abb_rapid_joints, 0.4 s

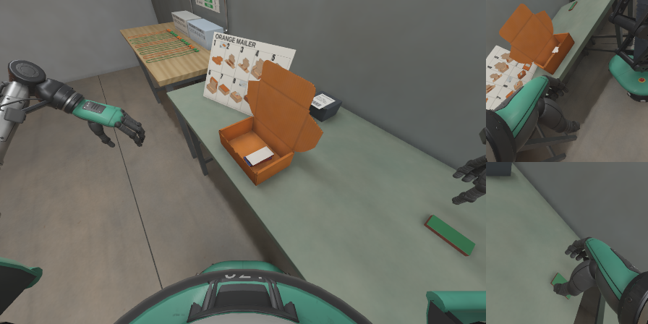R joints 90 126 -90 136 56 -67 61, 296 -510 1005, -2 -2 -100, 73 -68 0, 70, tips 15 4 124, 21 89 126, 4 89 125, -13 90 122, -28 91 108. L joints 40 52 -13 79 92 -103 -75, 470 371 973, -1 -1 -100, -9 100 -1, 70, tips 14 -4 125, 21 -90 126, 4 -89 126, -13 -90 122, -27 -90 109. Torso joints 291. Base. Head 0 48. Camera 111 0 1339, 61 0 -79, 0 -100 0
T_ROB_R: MoveAbsJ [90.3,125.8,-89.9,136.1,56.5,-66.6,60.7], vmax, fine, tool0;
T_ROB_R: g_MoveTo 70.5;
T_ROB_R: Set_thumb [15.5,3.7,124.3];
T_ROB_R: Set_index [21.1,89.4,125.6];
T_ROB_R: Set_middle [3.8,88.9,124.8];
T_ROB_R: Set_ring [-12.9,89.7,121.7];
T_ROB_R: Set_little [-27.6,91.3,108.5];
T_ROB_L: MoveAbsJ [39.7,52.4,-12.8,78.9,91.9,-102.7,-74.9], vmax, fine, tool0;
T_ROB_L: g_MoveTo 70.1;
T_ROB_L: Set_thumb [14.5,-4.4,124.8];
T_ROB_L: Set_index [20.6,-89.9,125.7];
T_ROB_L: Set_middle [3.6,-89.1,125.6];
T_ROB_L: Set_ring [-12.5,-90.1,122.0];
T_ROB_L: Set_little [-27.3,-90.5,108.8];
Set_torso [291.5];
Set_base [0.0,0.0,0.0];
Set_head [0.0,47.9];

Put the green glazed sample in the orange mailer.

T_ROB_R: MoveAbsJ [89.4,132.3,-104.4,128.8,45.8,-54.5,68.9], vmax, fine, tool0;
T_ROB_R: g_MoveTo 70.8;
T_ROB_R: Set_thumb [15.6,4.5,124.3];
T_ROB_R: Set_index [21.1,89.2,125.6];
T_ROB_R: Set_middle [3.8,88.1,124.8];
T_ROB_R: Set_ring [-12.9,89.8,121.7];
T_ROB_R: Set_little [-27.6,91.4,108.5];
T_ROB_L: MoveAbsJ [39.9,52.5,-12.8,79.0,91.9,-102.8,-74.8], vmax, fine, tool0;
T_ROB_L: g_MoveTo 70.5;
T_ROB_L: Set_index [20.7,-90.3,125.7];
T_ROB_L: Set_middle [3.7,-88.8,125.1];
T_ROB_L: Set_ring [-12.6,-90.4,122.0];
T_ROB_L: Set_little [-27.5,-91.6,108.7];
Set_torso [290.2];
Set_base [-0.1,-0.2,0.0];
